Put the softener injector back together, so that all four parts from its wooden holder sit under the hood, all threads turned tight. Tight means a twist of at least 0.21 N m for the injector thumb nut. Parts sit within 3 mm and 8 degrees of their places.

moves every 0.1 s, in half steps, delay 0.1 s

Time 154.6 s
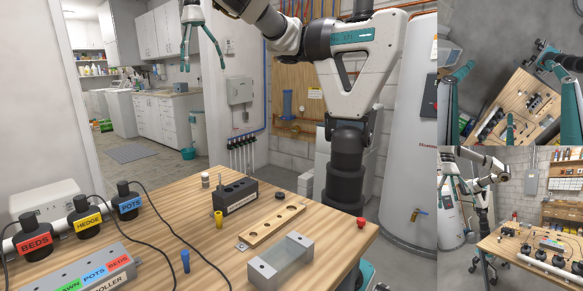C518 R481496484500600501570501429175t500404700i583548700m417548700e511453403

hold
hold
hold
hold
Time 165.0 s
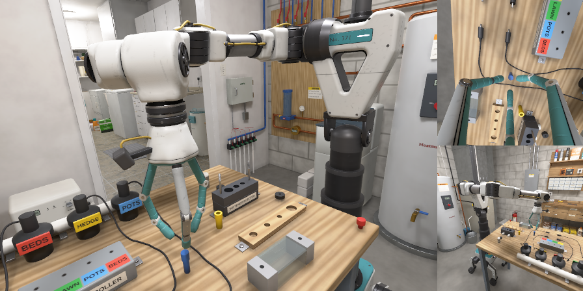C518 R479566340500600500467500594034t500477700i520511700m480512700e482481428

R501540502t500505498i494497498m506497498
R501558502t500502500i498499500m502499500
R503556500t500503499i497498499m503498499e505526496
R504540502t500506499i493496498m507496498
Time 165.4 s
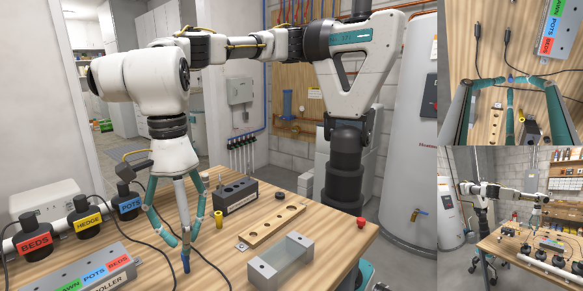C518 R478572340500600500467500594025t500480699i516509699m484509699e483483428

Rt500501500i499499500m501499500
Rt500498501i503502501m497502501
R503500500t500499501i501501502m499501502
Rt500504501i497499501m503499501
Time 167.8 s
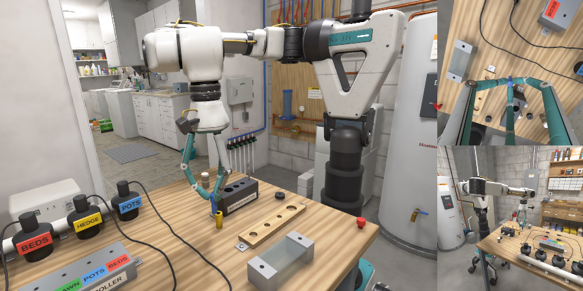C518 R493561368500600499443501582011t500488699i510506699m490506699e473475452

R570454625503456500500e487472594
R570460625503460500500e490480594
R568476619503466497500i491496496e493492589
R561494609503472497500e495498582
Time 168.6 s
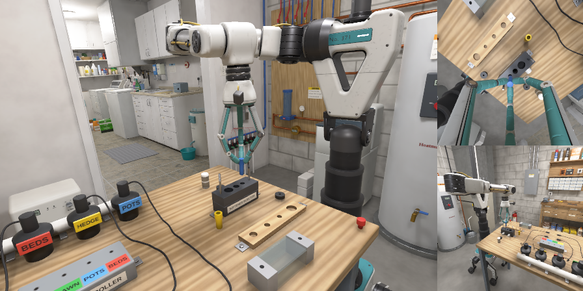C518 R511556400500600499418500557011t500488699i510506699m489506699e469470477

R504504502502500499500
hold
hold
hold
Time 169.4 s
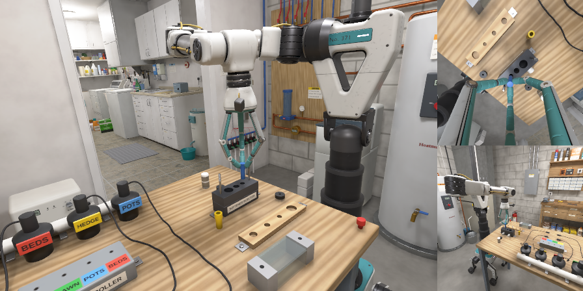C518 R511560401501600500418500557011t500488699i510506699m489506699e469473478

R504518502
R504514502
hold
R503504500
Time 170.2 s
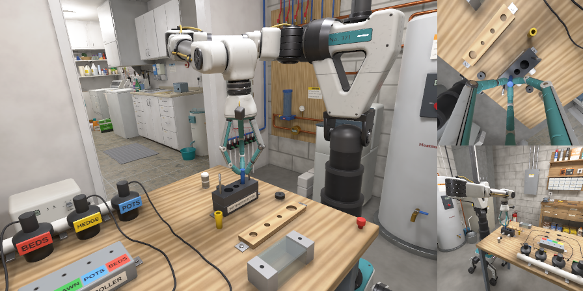C518 R511564402500600500418500557011t500488700i510507699m490507699e469475477

R504510499
R504520499
R503528497
R502526499
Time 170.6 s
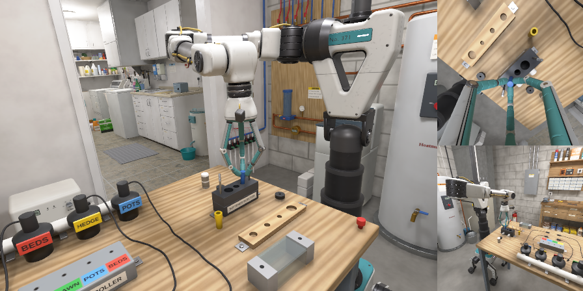C518 R511567401501600500418500557011t500488700i510507699m490507699e469476477

hold
R503508500t500504498i493496497m507496497
Rt500501499i498499499m502499499
Rt500499500i501500500m499500500
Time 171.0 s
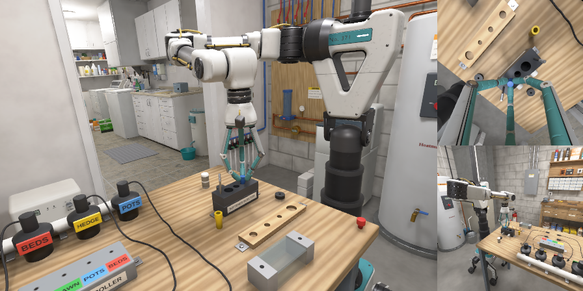C518 R511569401500600500418500557011t500488699i511507699m490507699e469477477

Rt500499500i501501500m499501500
Rt500498500i501501500m498501500
Rt500497500i502501500m498501500
Rt500497500i503502500m497501500
Rt500497500i502501500m498501500
Rm499500500
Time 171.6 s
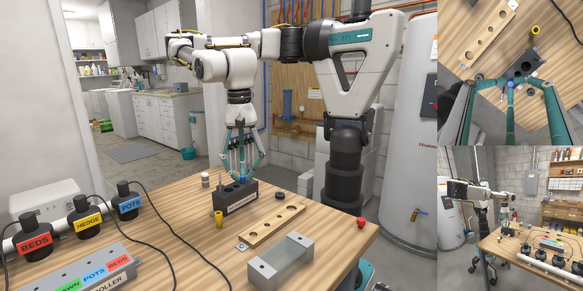C518 R511569401501600500418500557020t500484699i514509699m486509699e469477476

hold
hold
R503482500
R502464499
R498438491501498502500e502468506
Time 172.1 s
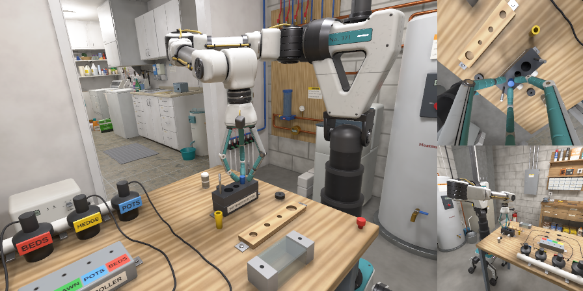C518 R511568401501600500418500557021t500483699i515509699m486509699e469477477

R490422480501494502500t500497500i503501500m497501500
R476420455501486502500t500494500i506503500m494503500
R462430430500476500500
R448454407500468500500
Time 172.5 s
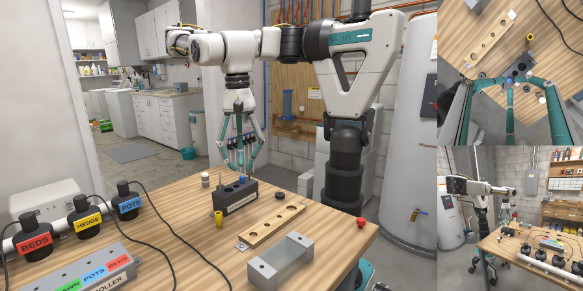C518 R509558399500600500417500555027t500479700i517510699m483510699e469472476

R442478394500460500500
R442508394500458500500e507506430
R447536403498458501500
R458566425498462501500
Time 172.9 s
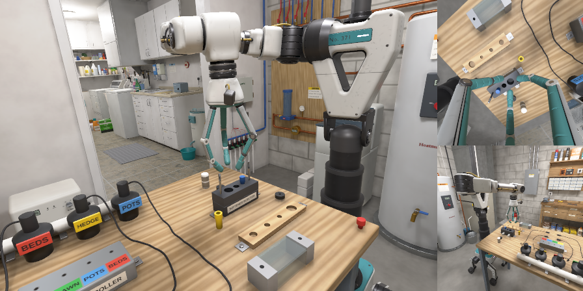C518 R499554381501600501406500535034t500477700i521512700m480512699e471471462

R471584449498468501500
R483584472498478501500
R494568487
R499542496498494501500
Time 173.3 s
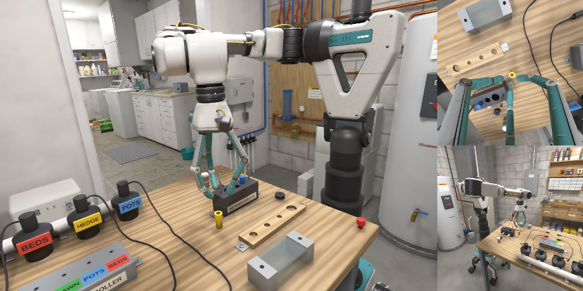C518 R494567373501600501402500519034t500477700i521512700m480512699e471478456

hold
hold
hold
hold
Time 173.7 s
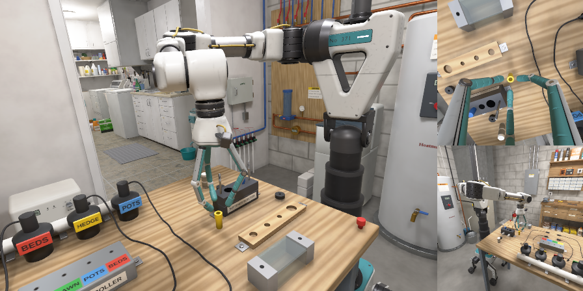C518 R494571372500600500401500517034t500477700i521512700m480512699e471479456

R503514500t500502500i498498500m502499500
R502530499t500504499i495497499m505497499
R502542499t500502500i498499500m502499500
R503540497t500503499i496498499m504498499
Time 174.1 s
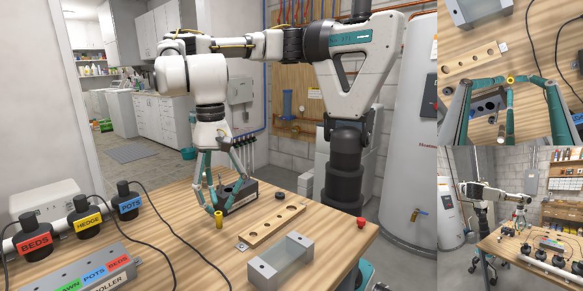C518 R494573372500600500402500517028t500479699i518510699m483510699e471480456

R503528500t500499501i501501501m499501501
R503514500498500501500
hold
Rt500503500i497498500m502498500
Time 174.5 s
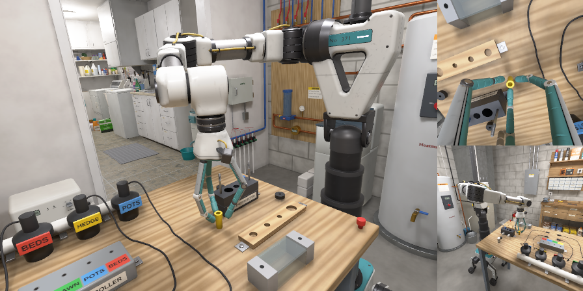C518 R494578372500600500401500517029t500479700i518511700m483511700e471483455

Rt500506500i495497500m505497500
Rt500506500i495497500
Rt500506500i495497500m505497500
Rt500506500i495497500m505497500
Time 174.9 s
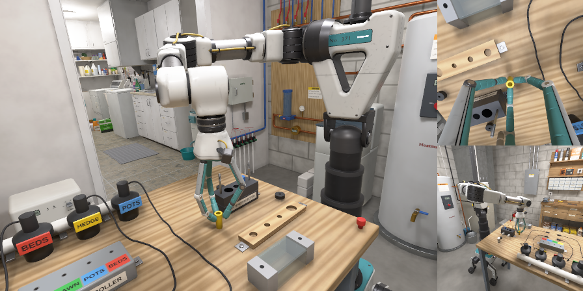C518 R494578372500600500401500517018t500485700i513508700m487508700e471483455

Rt500501500i499499500m501499500
Rt500505498i494496497m506496497
Rt500508496i489494495m510494495
Rt500508497i490494496m510495496
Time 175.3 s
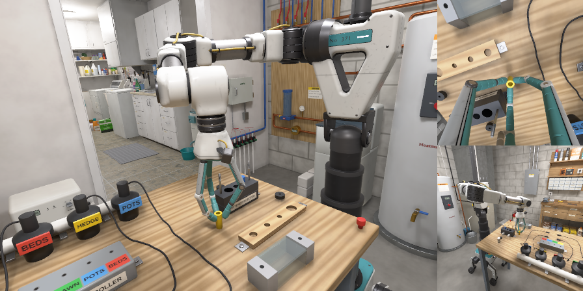C518 R494578372500600500401500517014t500487700i512507700m488507700e471483455

hold
Rt500506498
hold
hold
R504478502
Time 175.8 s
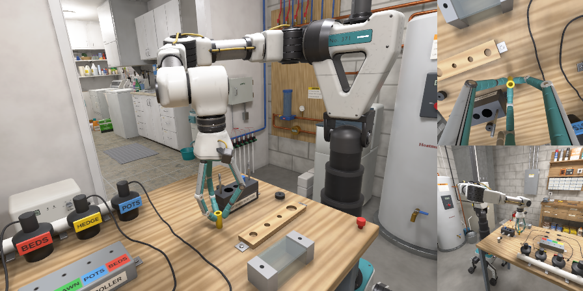C518 R494578372500600500402500517013t500487699i512507700m489506699e471483455

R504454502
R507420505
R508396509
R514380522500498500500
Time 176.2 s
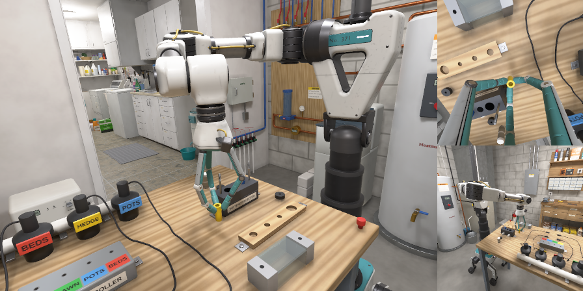C518 R494571373500600500401500517013t500488699i512507700m489505699e471481456

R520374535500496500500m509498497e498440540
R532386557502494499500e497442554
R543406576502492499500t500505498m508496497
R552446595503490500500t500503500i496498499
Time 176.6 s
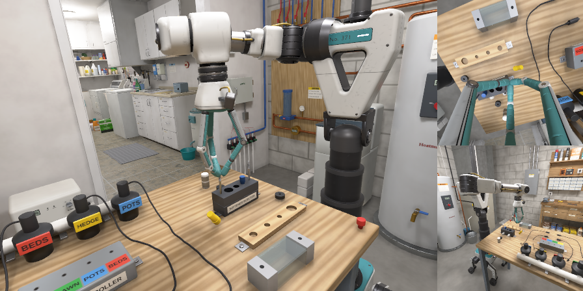C518 R497552378500600499401500515000t500493697i505503697m495504697e471471462

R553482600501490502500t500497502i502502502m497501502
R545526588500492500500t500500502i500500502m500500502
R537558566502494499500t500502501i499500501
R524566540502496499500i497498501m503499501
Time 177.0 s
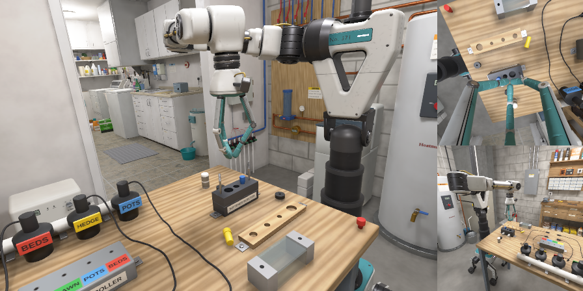C518 R504550393499600499401499510002t500492699i506503699m494504699e470469474

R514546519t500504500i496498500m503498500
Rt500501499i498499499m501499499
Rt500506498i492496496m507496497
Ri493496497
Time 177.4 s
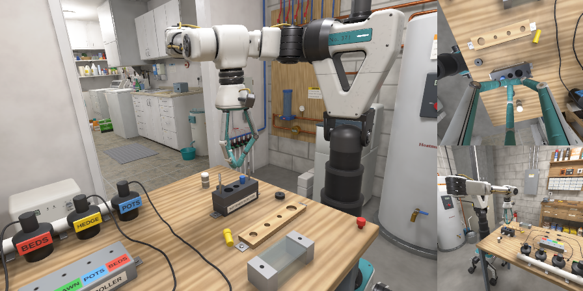C518 R506557397500600500400500509000t500494699i505503700m494503699e469473476

R503496497
R501486486500506500500
R498476470500518500500t500504499i494496498m506497498
R495478451500550500500t500499500i499499499m500500499
R493490437500582500500t500489500i509505500m491505500
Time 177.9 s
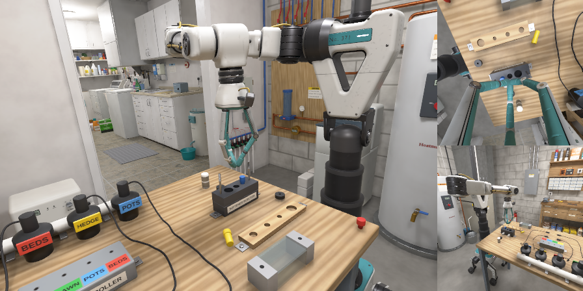C518 R506555395500600500401500514000t500494699i505503700m495503699e469472473

R491504436500608500500t500482500i515509500m485509500
R491514439500620500500i515509500m486508500e506500449
R494516444498626501500t500492500m492505500
R495516449498626501500
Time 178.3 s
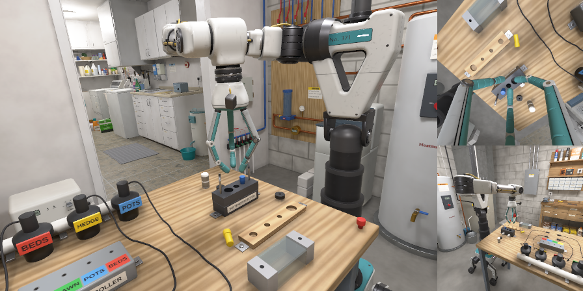C518 R504556386500600500419500558030t500478699i518511700m482511699e470472466

R495516451498626501500i501500500
R494518454498626501500
R493520456500626500500e505508466
R496520456500626500500e506504465
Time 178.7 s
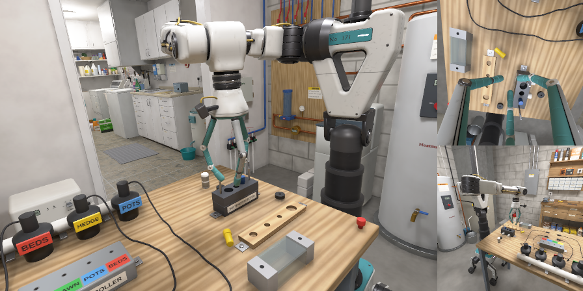C518 R503559377500600500483500599036t500476699i521512699m479512699e471473458

R494520457500626500500
R496522456498626501500
R496526456498628501500
R496530456498626501500
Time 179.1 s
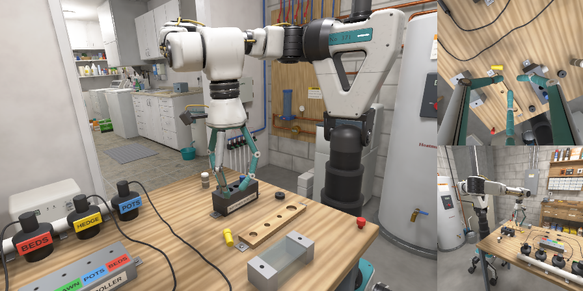C518 R501562371500600500543500590036t500476699i521512699m479512699e472473453

R494538454500626500500
R494548457500622500500e512520460
R495556464500598500500e511524467
R497556476498568501500
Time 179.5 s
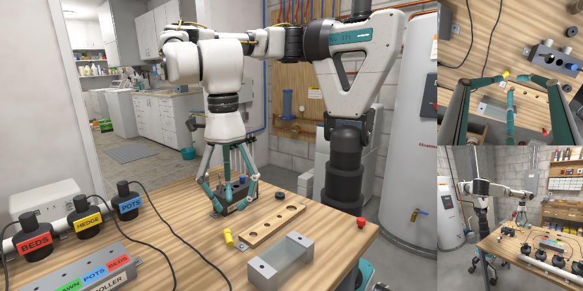C518 R500569363500600500594500535036t500476699i521512699m479512699e475477445

R501540489498538501500
R502522496
hold
hold
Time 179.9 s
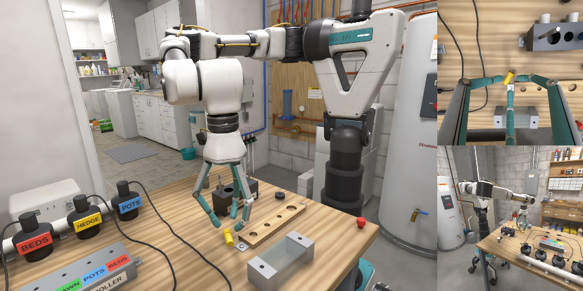C518 R500576361500600500599500513036t500476699i521512699m479512699e475480443

hold
R503516500500494500500
R503534503500490500500
R503546503500490500500
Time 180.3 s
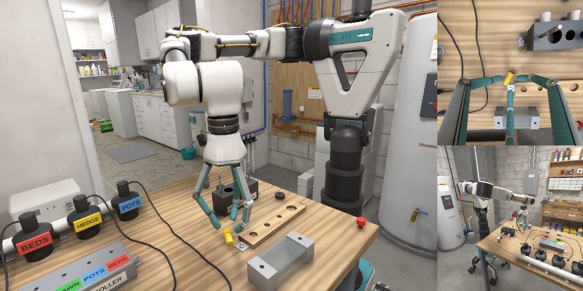C518 R500577360500600500599500514036t500476699i521512699m479512699e475480443

R503544503
R503528500
hold
hold
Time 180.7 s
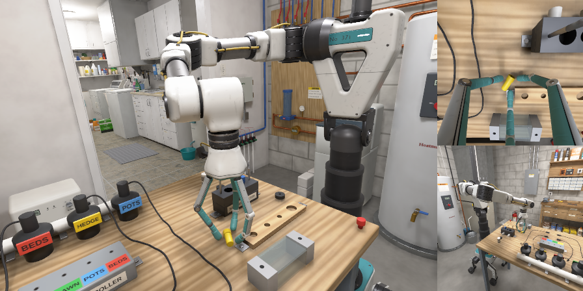C518 R500584361500600500598500517036t500476699i521512699m479512699e476484442

Rt500503500i498499500m502499500
Rt500505500i496498500m504498500
Rt500505500i496498500
R503498500t500505500i496498500m503498500
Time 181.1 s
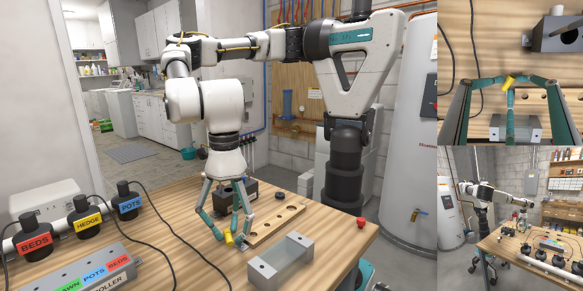C518 R500584361500600500598500517029t500480699i519511699m482511699e476484442

Ri496498500m503498500
Rt500503499i496498499m504497499
Rt500507498i491495497m508495497
Rt500508497i491494496m509494497
